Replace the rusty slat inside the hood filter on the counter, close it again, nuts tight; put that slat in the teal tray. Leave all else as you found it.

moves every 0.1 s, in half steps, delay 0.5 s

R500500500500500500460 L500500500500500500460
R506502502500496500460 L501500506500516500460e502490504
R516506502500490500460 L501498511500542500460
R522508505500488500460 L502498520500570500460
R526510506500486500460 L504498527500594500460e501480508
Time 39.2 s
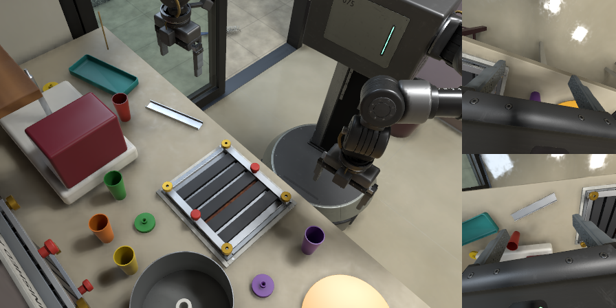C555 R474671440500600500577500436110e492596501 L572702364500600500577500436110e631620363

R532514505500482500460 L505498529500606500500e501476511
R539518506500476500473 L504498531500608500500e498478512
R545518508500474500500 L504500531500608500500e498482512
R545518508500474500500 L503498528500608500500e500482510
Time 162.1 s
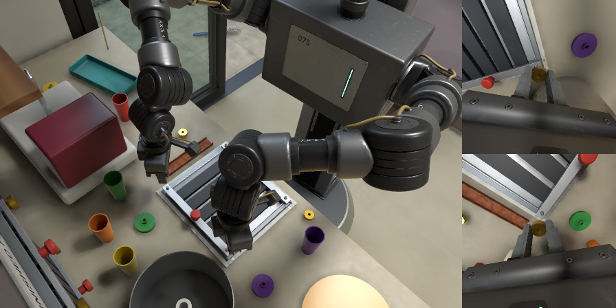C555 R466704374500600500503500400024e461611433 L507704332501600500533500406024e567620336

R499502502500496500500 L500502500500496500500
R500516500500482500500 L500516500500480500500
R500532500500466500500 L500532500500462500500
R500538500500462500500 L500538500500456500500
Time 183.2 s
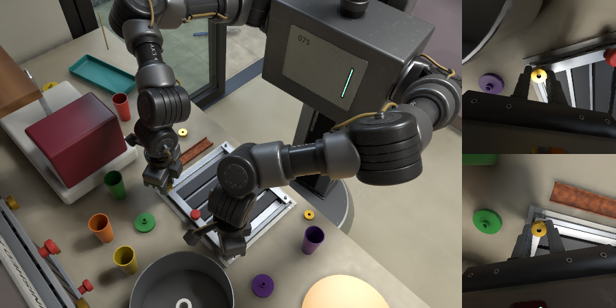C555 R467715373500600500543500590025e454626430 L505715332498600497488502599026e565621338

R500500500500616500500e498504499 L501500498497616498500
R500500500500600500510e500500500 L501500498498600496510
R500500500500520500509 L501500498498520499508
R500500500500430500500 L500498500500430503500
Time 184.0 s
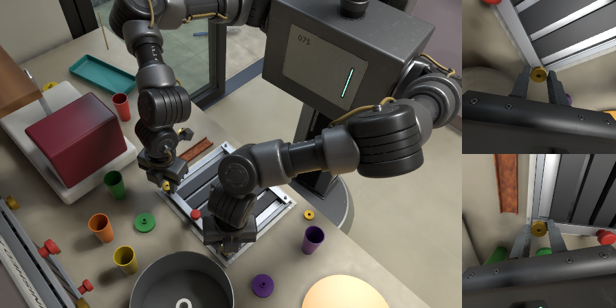C555 R467715373500600500589500454035e454627430 L505715332498600497600502508036e564618340

R500500500500382500500 L500498500502382504500
R500498500500382500500e507490498 L502500501502382504500
R500498500500382500500e500500500 L500500500502382504500e500508497
R500500500500382500500e500500500 L500500500503384502500e498498503
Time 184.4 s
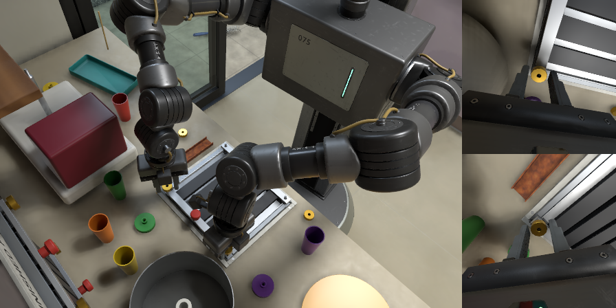C555 R467715373500600500595500532034e456623430 L505715332498600497563503578034e565623337

R499500502500382500500e500502500 L499498502503384502500e499498502
R500500500500384500500 L500500500502382504500e499498502
R500500500500384500500e500498500 L501500498502382504500e500500500
R503498500500380500500 L502500501502382504500e501500498
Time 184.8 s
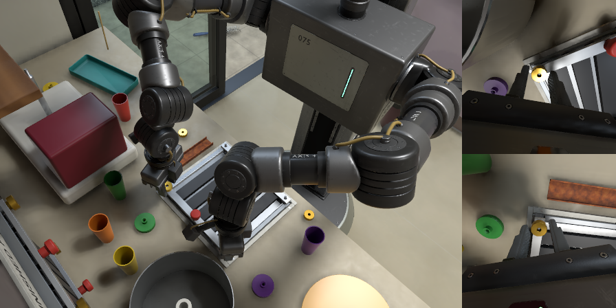C555 R467715373500600500534500594034e458619430 L505715332498600497478502598034e566629333

R500500500500380500500e496502502 L500500500502382504500e499498502
R500500500500382500500 L500500500503382502500e499500502
R499500502500382500500e496504502 L500500500503380502500e500502500
R500500500500382500500e495506503 L502500501502382504500e499498502
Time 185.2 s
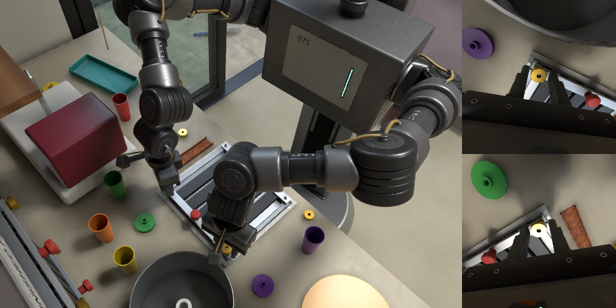C555 R466715373500600500448500585034e459618429 L505715332498600497410500545034e566628334

R500500500500382500500 L500500500502382504500e500500500
R500498500500382500500e499500502 L500500500502382504500e500502500
R503498500500380500500 L502500501502380504500e500498500
R500502500500382500500e497504500 L500498500502382504500e501502498
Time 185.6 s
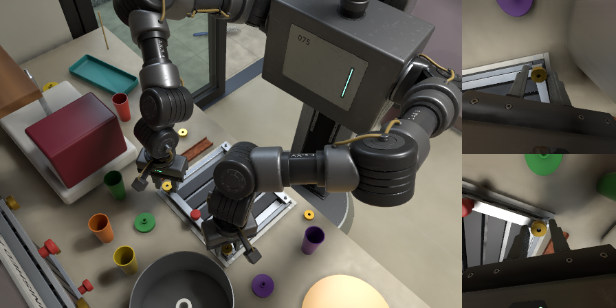C555 R467715373500600500401500512034e459618429 L505715332498600497409497458034e566628334

R500500500500382500500 L500498500503384505500e500498500
R500500500501400498478 L500500500503400502478
R500498500500482500500 L500500500500482500500
R500500500500570500500 L502502501500570497500e499484507
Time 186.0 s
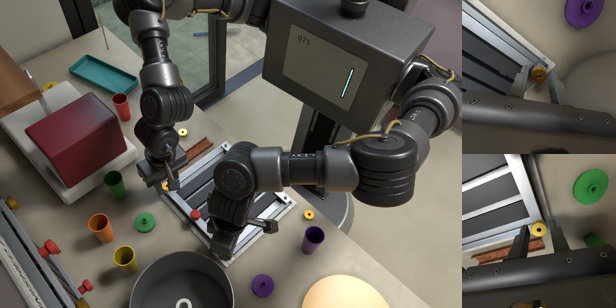C555 R467715373500600500429500430034e459618430 L505715332498600496477496403034e566628334

R499500502500612500500 L500500500498612496500
R500500500500618500500 L500500500498618496500
R500500500500618500500 L500500500497616498500e496472518
R500500500500618500500 L501500498495618496500
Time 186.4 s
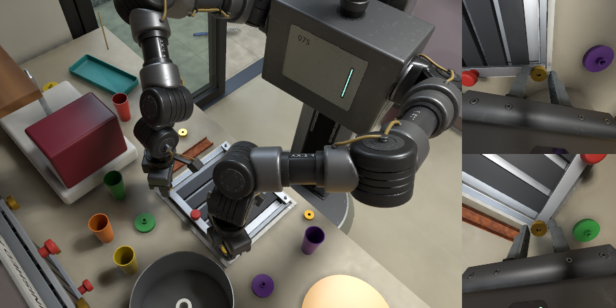C555 R467715373500600500495500400034e460617429 L505715332498600497549498413030e566629334

R500500500500618500500 L501500498495620496500e493480515
R500500500500620500500 L501500498495620496500e497490508
R500500500500620500500e494508501 L501500498495618496500e499496504
R500500500500620500500 L501500498495618496500e499500502
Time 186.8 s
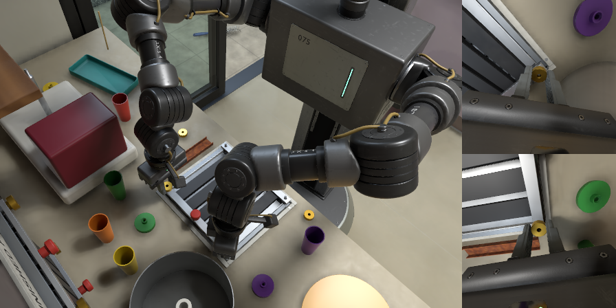C555 R467715373500600500424500434024e457621430 L505715332498600498471497404024e565625335

R500500500500618500500e500498500 L501500498495620496500e499500502
R500500500500618500500e502498501 L501498498495620496500e500496503
R500500500500618500500e502496501 L501500498495618496500e499498502
R500500500500618500500 L500500500497616495500e500502500
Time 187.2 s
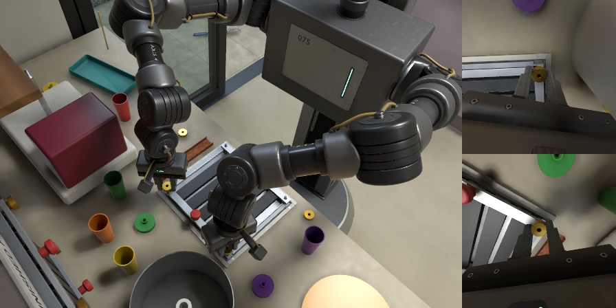C555 R467715373500600500402500518024e454626430 L505715332498600498407497463024e565621338

R500500500500620500500e500498500 L500500500497620495500e496502502
R500500500500620500500e501498498 L500500500497620495500e496498505
R500500500500620500500e503498500 L500500500495620496500e496498505
R500500500500618500500e501502498 L501500498495618496500e498498503
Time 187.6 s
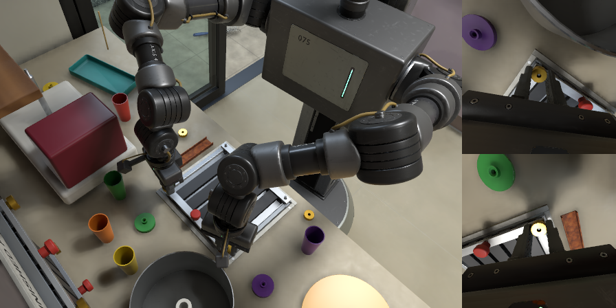C555 R467715373500600500452500588024e454627430 L505715332497600497413499550024e565620338

R500500500500618500500e501498498 L501500498495618496500e496496505
R500500500500616500500e501500498 L500500500495616496500e498498503
R500500500500460500500e500502500 L502500501502460501500e501502498
hold
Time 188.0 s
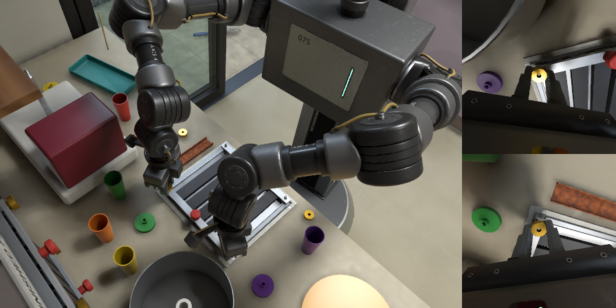C555 R467715373500600500539500592024e454627430 L505715332498600498484501599024e565621338

hold
hold
hold
R502500501500514500500 L500500500497514500500
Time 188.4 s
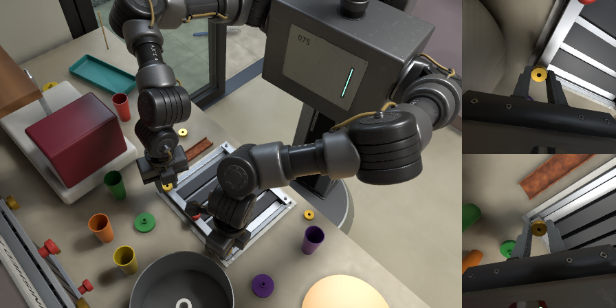C555 R467715373500600500591500542026e454626430 L505715332498600498555503583026e565620338

R502500501500530500500 L500500500496528499500e498498503
R502500501500534500500e500498500 L500500500496534499500e497504500
R502500501500534500500e506490499 L500500500497536498500
R500500500500538500500 L502500501497538498500
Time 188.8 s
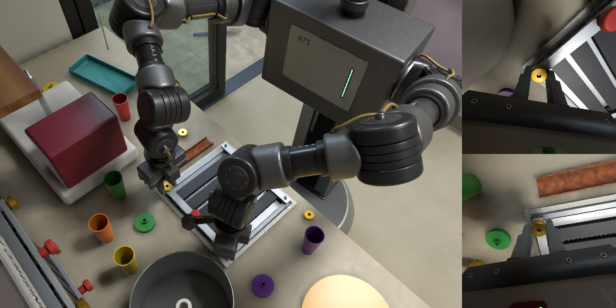C555 R467715373500600500570500571025e454627430 L505715332498600499521502598025e565621338

R500500500500490500500 L500500500502488501500
hold
hold
hold
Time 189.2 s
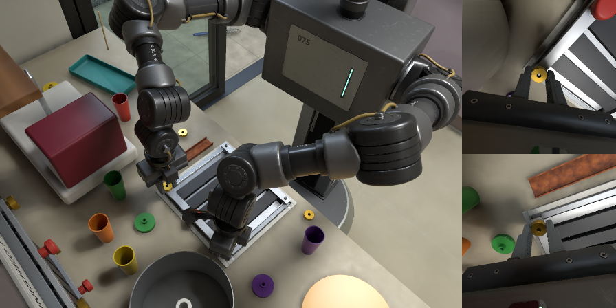C555 R467715373500600500582500557024e454627430 L505715332498600497539503592025e565621338

hold
R500500500500542500500
R497500500500586500500e497504500
R500500500500500500500e500500500 L500500500500500500500
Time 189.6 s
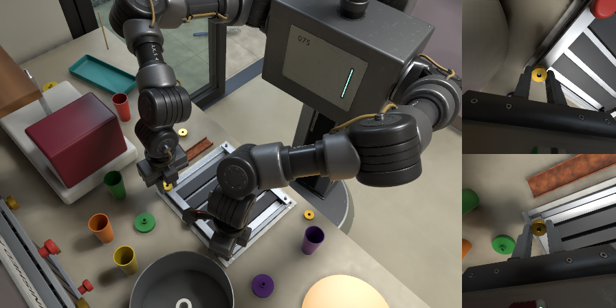C555 R467715373500600500582500557024e454626430 L505715332498600498538503592024e565621338

hold
hold
hold
hold
R500500500500502500500
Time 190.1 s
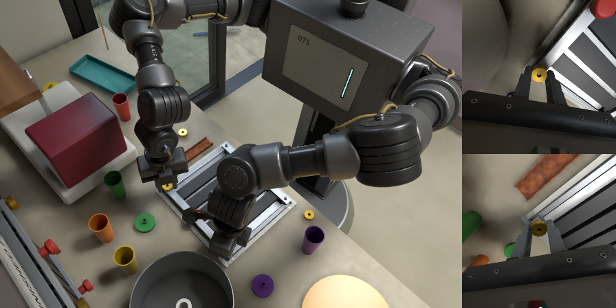C555 R467715373500600500595500531026e454627430 L505715332498600498538503593024e565621338

R500500500500516500500
R498500499500530500500
R498500499500538500500
R500500500500492500500 L500500500500500500500
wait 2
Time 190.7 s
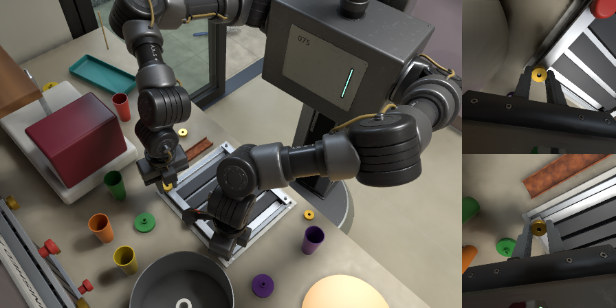C555 R467715373500600500588500548025e454627430 L505715332498600498538502593024e565621338

hold
hold
R500498500500498500511 L500498500500500500512
hold
